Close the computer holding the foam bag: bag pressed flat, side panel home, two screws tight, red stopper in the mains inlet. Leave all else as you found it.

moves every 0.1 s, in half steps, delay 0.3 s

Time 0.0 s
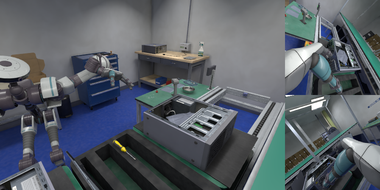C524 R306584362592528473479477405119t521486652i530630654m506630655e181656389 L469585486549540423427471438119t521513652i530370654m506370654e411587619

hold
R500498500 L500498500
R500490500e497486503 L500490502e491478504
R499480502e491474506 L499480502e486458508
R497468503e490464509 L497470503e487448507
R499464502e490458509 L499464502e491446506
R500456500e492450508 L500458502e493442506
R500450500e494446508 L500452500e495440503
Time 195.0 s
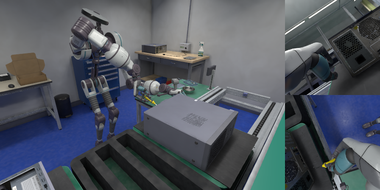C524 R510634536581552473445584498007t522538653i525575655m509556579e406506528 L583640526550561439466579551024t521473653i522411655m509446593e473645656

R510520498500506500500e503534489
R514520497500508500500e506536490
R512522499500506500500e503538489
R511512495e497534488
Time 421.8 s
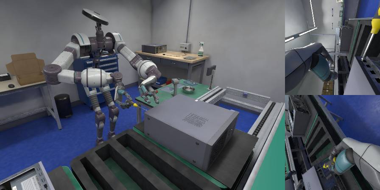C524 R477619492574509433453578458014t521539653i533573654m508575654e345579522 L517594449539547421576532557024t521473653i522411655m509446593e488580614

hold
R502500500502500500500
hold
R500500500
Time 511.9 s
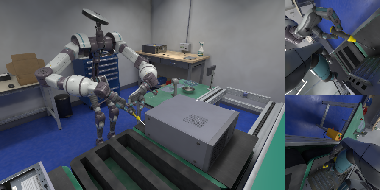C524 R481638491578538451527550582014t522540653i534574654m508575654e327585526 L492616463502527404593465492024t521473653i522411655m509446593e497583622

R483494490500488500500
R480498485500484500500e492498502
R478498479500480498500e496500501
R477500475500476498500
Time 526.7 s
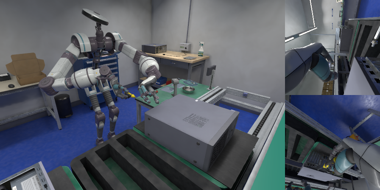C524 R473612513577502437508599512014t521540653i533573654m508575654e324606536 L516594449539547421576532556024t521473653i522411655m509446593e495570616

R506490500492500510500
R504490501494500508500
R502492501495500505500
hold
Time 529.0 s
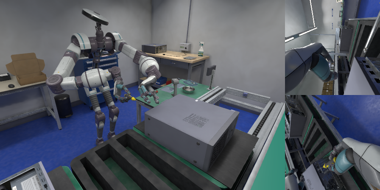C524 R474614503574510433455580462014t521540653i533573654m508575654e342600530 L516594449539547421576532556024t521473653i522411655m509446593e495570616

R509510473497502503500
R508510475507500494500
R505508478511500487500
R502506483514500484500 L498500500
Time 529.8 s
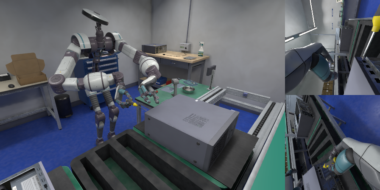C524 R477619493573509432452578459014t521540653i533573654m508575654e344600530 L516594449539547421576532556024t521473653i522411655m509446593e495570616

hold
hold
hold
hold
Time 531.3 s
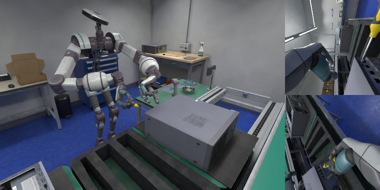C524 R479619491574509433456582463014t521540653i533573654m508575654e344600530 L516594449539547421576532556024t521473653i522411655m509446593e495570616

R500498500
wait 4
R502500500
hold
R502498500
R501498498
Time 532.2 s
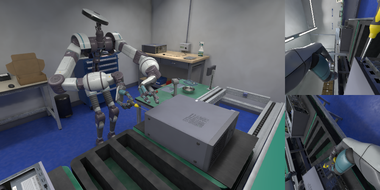C524 R479619490574509433456582463014t521540653i533573654m508575654e344600530 L516594449539547421576532556024t521473653i522411655m509446593e495570616

hold
R502500500
hold
hold
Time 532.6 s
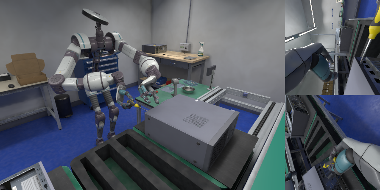C524 R480619490574509433456582463014t521540653i533573654m508575654e345600530 L516594449539547421576532556024t521473653i522411655m509446593e495570616

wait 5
R500500498
R501500498
R501500498
hold
R501500498
hold
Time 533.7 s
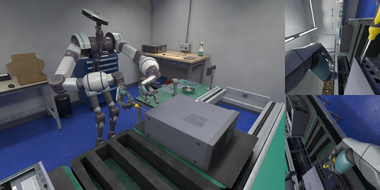C524 R480619490574509433456582463014t521540653i533573654m508575654e345600530 L516594449539547421576532556024t521473653i522411655m509446593e495570616

hold
R501500498
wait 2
R503500497
hold
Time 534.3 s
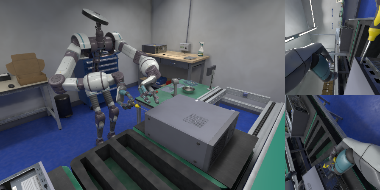C524 R480619489574509433456582463014t521540653i533573654m508575654e345600530 L516594449539547421576532556024t521473653i522411655m509446593e495570616

Ri498490497m500491496
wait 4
R501500498512498489500
R501500496523498478500
R501500496526500473500
R503500497526500473500
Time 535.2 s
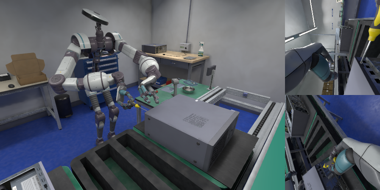C524 R480619489574509433458584465014t521540653i533573654m508575654e345600530 L516594449539547421576532556024t521473653i522411655m509446593e495570616

R503500497528498472500
R503500497528498472500
R501500496525500471500
R503502495525500471500
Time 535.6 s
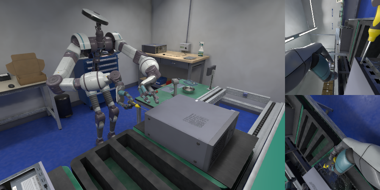C524 R480619489575507435476595483014t521540653i534573654m508575654e339601531 L516594449539547421576532556024t521473653i522411655m509446593e495570616

R503502495528498472500e472514511
R501500496528498472500
R503502495526498473500
R503502495525498471500
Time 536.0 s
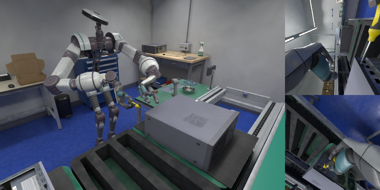C524 R480619489576504435496600502014t521540653i534573654m508575654e334604533 L516594449539547421576532556024t521473653i522411655m509446593e495570616

R503502495525498471500
R503502495528500472500
R503502495528500472500
R503502495524498473500
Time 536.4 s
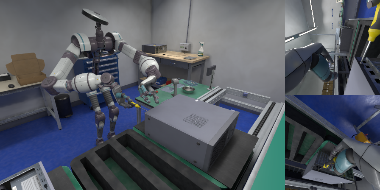C524 R480619489577501436516597520014t521540653i533573654m508575654e328606535 L516594449539547421576532556024t521473653i522411655m509446593e495570616

R502502493514498482500
hold
R503498497501500498500
R505500497
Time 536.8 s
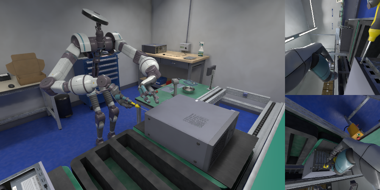C524 R480619489577499436531588536014t521540653i533573654m508575653e324607537 L516594449539547421576532556024t521473653i522411655m509446593e495570616

hold
hold
hold
Re500490494
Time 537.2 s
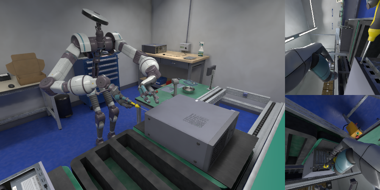C524 R480619489577498436532587536014t521540653i533573654m508575653e324607537 L516594449539547421576532556024t521473653i522411655m509446593e495570616

Re498470484
Re494456477
Re495450474
R505500497e498450476
Re498450476
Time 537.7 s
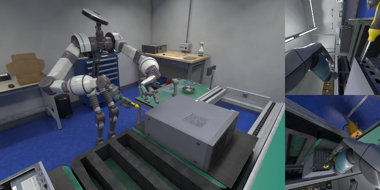C524 R480619489577498436532587536014t521540653i533573654m508575653e323602534 L516594449539547421576532556024t521473653i522411655m509446593e495570616

R505498497500498500500e498450478
Re501452479
Re501452481
Re504454483
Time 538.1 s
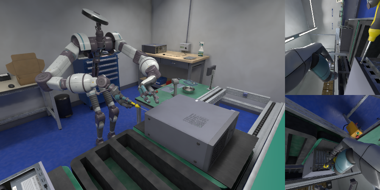C524 R480619489577498436532587536014t521540653i534573654m508575653e322592530 L516594449539547421576532556024t521473653i522411655m509446593e495570616

Re504454484
Re504456484
Re506456484
Re507458486
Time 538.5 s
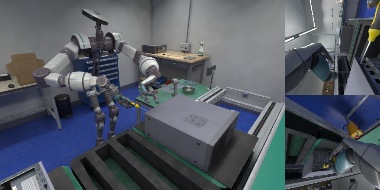C524 R480619489577498436532588536014t521540653i533573654m508575653e322583526 L516594449539547421576532556024t521473653i522411655m509446593e495570616

Re507458488
R503498497510500491500e500470494
R503502497533500467500
R503504495551498448500
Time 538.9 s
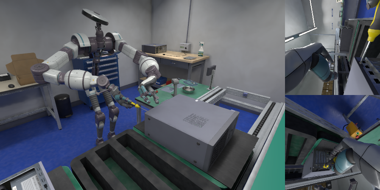C524 R480619489577498436532588536014t521540653i533573654m508575653e322575524 L516594449539547421576532556024t521473653i522411655m509446593e495569616

R500506494557498440500
R503502495555498440500
R505504497551498443500
R504502499548500446500e493590537
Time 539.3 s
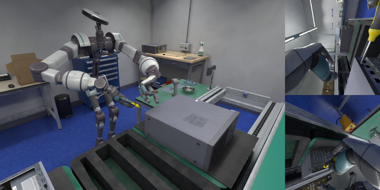C524 R480619489576495435552565556014t521540653i534573654m508575653e317580527 L516594449539547421576532556024t521473653i522411655m509446593e495570616

R503502497551500443500
R503504497554500438500
R503500497558500436500
R503502497560502435500
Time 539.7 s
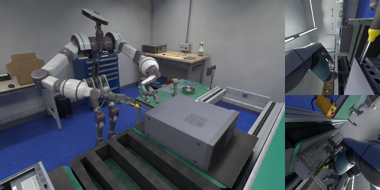C524 R481620489573492432568515571014t521540653i534573654m508575654e315597533 L516594449539547421576532556024t521473653i522411655m509446593e495570616

R503502497560502435500
R504502499559502433500
R504500499561502433500
R504502499563504432500e562588565
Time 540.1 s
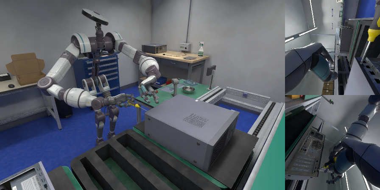C524 R481619489569491428562455564014t521540653i534573654m508575654e320615543 L516594449539547421576532556024t521473653i522411655m509446593e495570616

R504500499564504430500
R504500501566504429500e574582572
R504502499566504429500
R504498499566504429500
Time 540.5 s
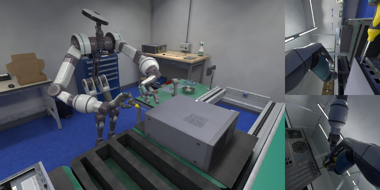C524 R481619489565494424529410532014t521540653i534573654m509575654e331632555 L516594449539547421576532556024t521473653i522411655m509446593e495569616

R504498499566504429500e581564582
R504498499567504431500
R501498498567504431500
R501498498567504431500t503519494i498489496m500491497e586540583
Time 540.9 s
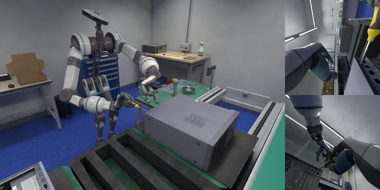C524 R481619489563500422480403484014t521540653i534573654m509575654e346647571 L516594449539547421576532556024t521473653i522411655m509446593e495570616

R501498498567504431500e579526566
R501498498567504431500e565510537
R501498498567502431500e552498509
R501498496569502431500e537488484
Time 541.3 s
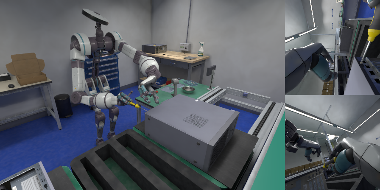C524 R481619489564506423440442445014t521540653i534573654m509575654e361655587 L516594449539547421576532556024t521473653i522411655m509446593e495570616

R501500496569502433500e543492499
R501498498569502433500
R502500500569500433500e568504547
R501500498567500433500
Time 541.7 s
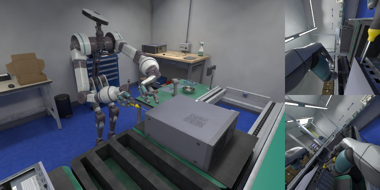C524 R481618489568509427426508433014t521540653i534573654m509575654e369654587 L516594449539547421576532556024t521473653i522411655m509446593e495570616

R501500496556500446500
R501500498538500463500
R501500498525502475500
R501500498522502480500
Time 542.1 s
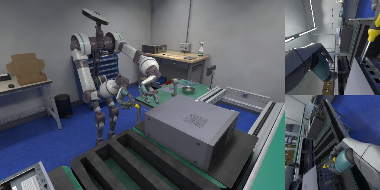C524 R481618489573509432446569452014t521540653i534573654m509575654e381655596 L516594449539547421576532556024t521473653i522411655m509446593e495570616

R504498499522500480500e558494541
R503496497522500480500e602486583
R504500501520500480500e623474600
R504502501512500489500e584476569
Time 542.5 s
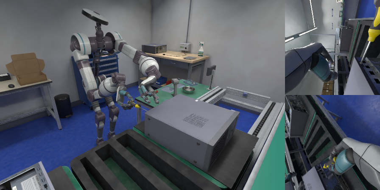C524 R481618488574508433460586467014t521540653i534573654m509575654e389654602 L516594449539547421576532556024t521473653i522411655m509446593e495570616

hold
R501502496
hold
hold
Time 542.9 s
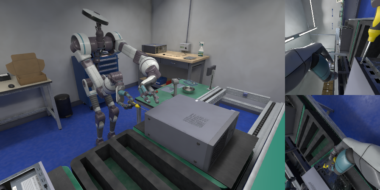C524 R481618489576507435470592476014t522540653i534573654m509575654e405651615 L517594450539547421576532556024t521473653i522411655m509446593e495570616

hold
hold
hold
hold
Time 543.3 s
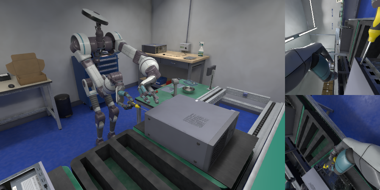C524 R481618488575507435470592476014t522540653i534573654m509575654e405650616 L516594449539547421576532556024t521473653i522411655m509446593e495570616

R502500500
R500500502
hold
R499498502
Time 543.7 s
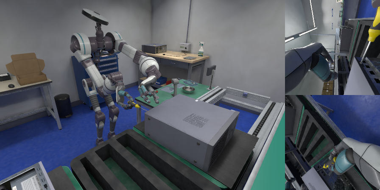C524 R481618488575507435470592476014t522540653i534573654m509575654e405650616 L516594449539547421576532556024t521473653i522411655m509446593e495570616

R495498505
R492500508499500502500
R493498506482500519500e443522469
R495498505462500539500e388534426
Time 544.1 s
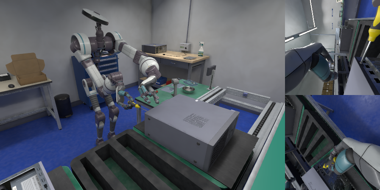C524 R481618489575507435470592476014t522540653i534573654m509575654e405651616 L516594449539547421576532556024t521473653i522411655m509446593e495570616

R495502503454500547500e368528404
R497502503444500556500e389514421
R500500502431498569500
R505500505423498580500
